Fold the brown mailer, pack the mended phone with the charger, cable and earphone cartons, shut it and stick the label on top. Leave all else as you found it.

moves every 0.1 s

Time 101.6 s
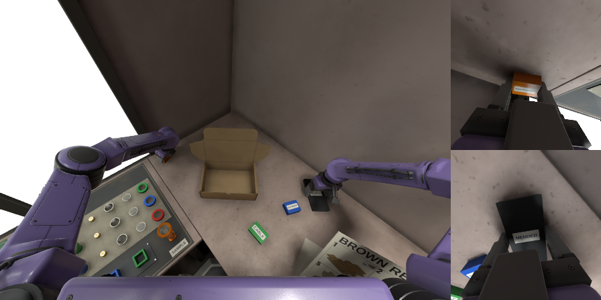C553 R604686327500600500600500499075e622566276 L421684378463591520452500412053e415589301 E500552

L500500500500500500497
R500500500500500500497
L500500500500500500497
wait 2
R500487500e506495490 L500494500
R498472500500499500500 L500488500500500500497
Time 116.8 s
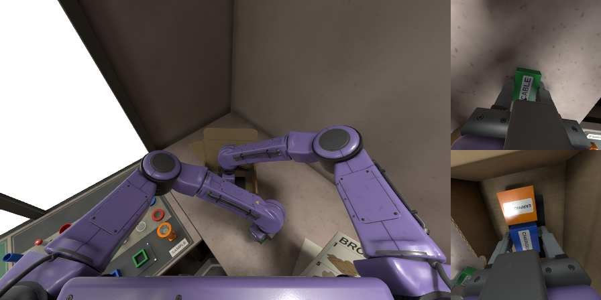C553 R505682338500600500504500600060e566578307 L535685286500600500423500436045e461594302 E500552

hold
L500500500500500500497
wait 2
R500486500 L500494500
R501471500e511483499 L500488500
R507451500 L499481500
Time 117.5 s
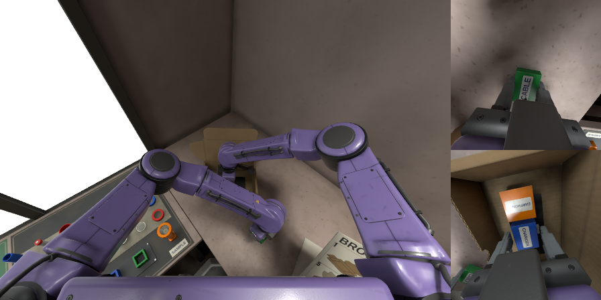C553 R506677338500600500504500600060e567575307 L535683286500600500423500436045e460593302 E500552

R517439499 L498477500
R536439498 L496473501500498500500e494485505
R555447497e556462483 L494471501500494500500e490482506
R569456496e566470476 L490469502500488500500e487479506
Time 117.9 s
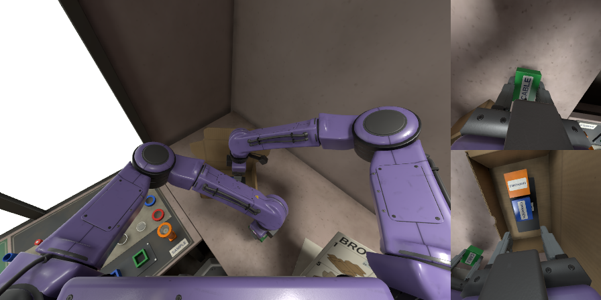C553 R517659338500600501504499600060e579563304 L534675286500600500426500433045e459588304 E500552

R577463496499500500497e569477470 L487467503500483500500e485475507
R580466496e568482464 L482464507500477500500e480471507
R580467498e565486459 L479463513500472500500e476469507
R576463506499500501500e558492458 L480469530500471501500e474474505
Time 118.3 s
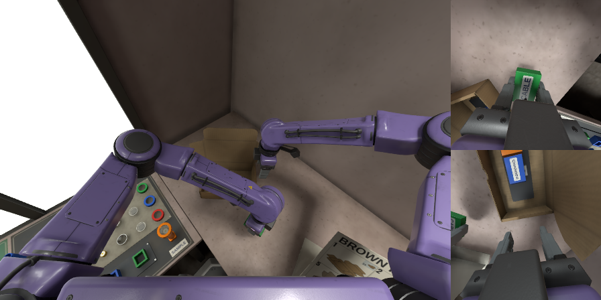C553 R541648337499600500504500600057e600556294 L528664289501600500445500417045e452580306 E500552

R570460516499500503500 L483478546500473501500e476483504
R558458528498500506500 L488489558499476501500e481492503
R547458537498500508497 L492497564500480500500e487499502
R535462538498500508500 L494502565500482500500e494504501
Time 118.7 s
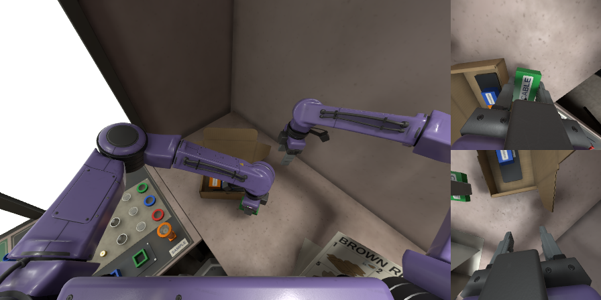C553 R559634346493600499504502600054e613555284 L524660307500600500468500405045e446576307 E500552

R526467534498500507497 L495504566500482500500e499508500
R517478523499500505497 L495504566500482500500e504510500
R509488512499500502497e498497502 L496504564500483500500e507510499
L496504557501485500500e510510499
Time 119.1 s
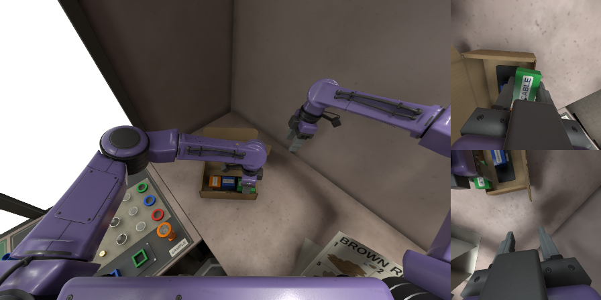C553 R565627353488599497504503600050e613555283 L523660325500600499484499401045e446578307 E500552

R501498501500500500500 L497503548501487500500
L497503532
hold
hold
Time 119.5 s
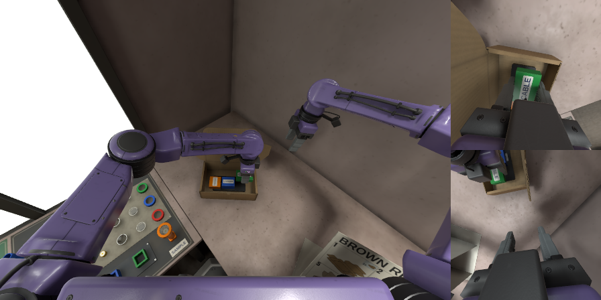C553 R565628353488599497504503600050e613555283 L522662337500600500495500400045e449580306 E500552

hold
R500500500
hold
L500502500
L500514500
L500529500
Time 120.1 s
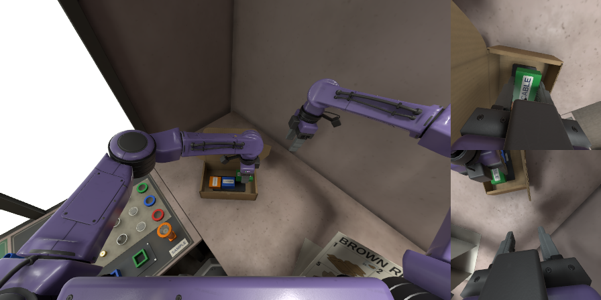C553 R565628353488599497504503600050e613555284 L522663337500600500496500400045e449581306 E500552

L500541500e509525496
L500546499e508529494
L499542500
L499533499
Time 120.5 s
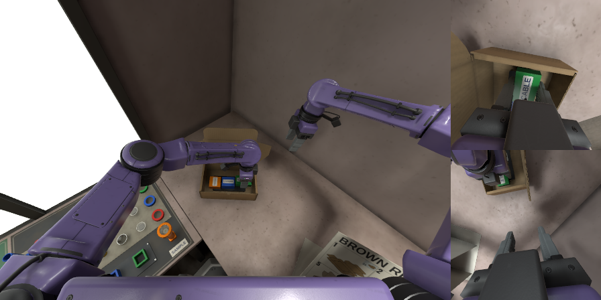C553 R565628353488599497504503600050e613555283 L522674337500600500496500400045e452589305 E500552

L499521499
L500511500500500500515
hold
hold
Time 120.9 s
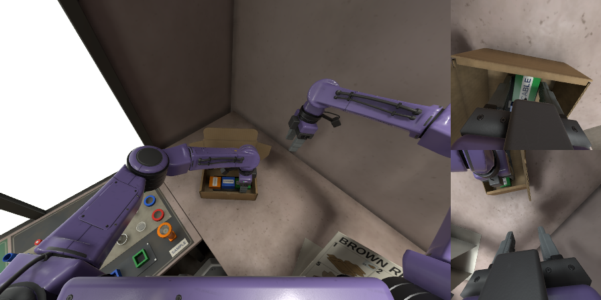C553 R565628353488599497504503600050e613555284 L522682337500600500495500400060e453592304 E500552

hold
hold
hold
R497499503 L500484500
R494499505 L498467500
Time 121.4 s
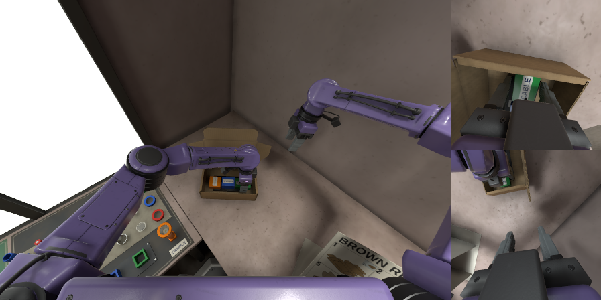C553 R565628353488599497504503600050e613555284 L522680337500600500495500400060e453592304 E500552

R491499509 L491445501e478468509
R489499511 L481432501e464459508
R486499514 L464428502500500498500e448455507
R484499515 L448431502499499497497e434457501
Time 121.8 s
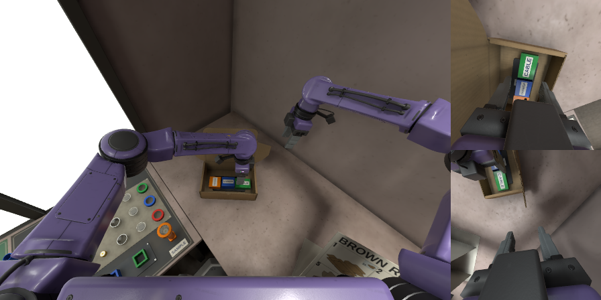C553 R561628357488599497504503600050e609555287 L516660338501600500496500400060e444580307 E500552

R482499517500499500500 L433440503499499497500e424464494
R481498519 L423447503498499497497e421469486
R480498520 L418452504498499497500e420476478
R481498519 L417455504498499497500
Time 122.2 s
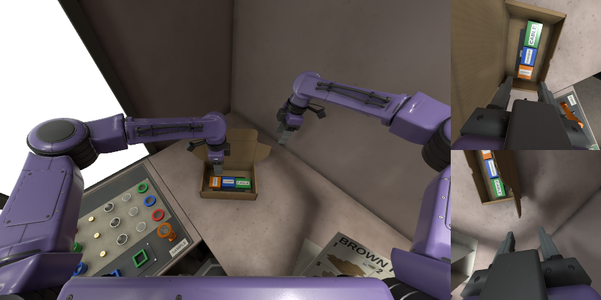C553 R556627363488599496503504600050e603556292 L493643339505600499497500400055e420570304 E500552

R482498518 L418457510498499497500
R483498517501499500500 L421459519498499497497e444489469
R484499516 L433465538498499497500
R485499515 L448472557498500497500
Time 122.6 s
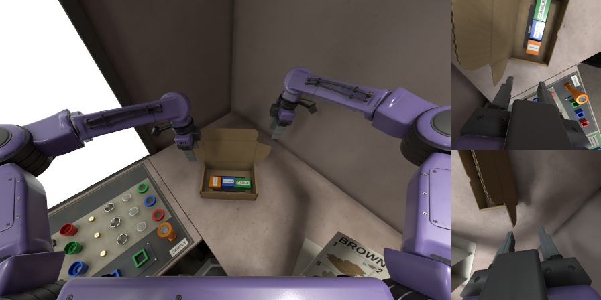C553 R550626368488599497502503600050e596557297 L470630347509600498498498400052e401565295 E500552

R487500514 L466482569498500497500
R489500513 L480489572e534507520
R490500512 L490494565500499498500e540509522
R491499510 L495496554e540510520
